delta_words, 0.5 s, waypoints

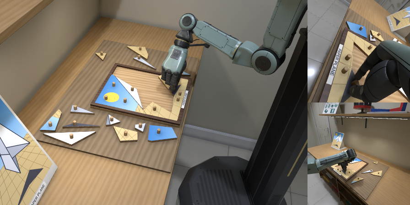R 155 843 1123, 0 100 0, -47 0 -88, 6, tips 19 38 149, 21 73 151, 8 53 80, -13 50 71. Base. Camera 895, 5 64 77, 100 -8 0

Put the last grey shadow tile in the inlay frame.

R left 41 up 32 near 26 cw 6 open 9t500494500i499507499m500499509r500498508 B500500500
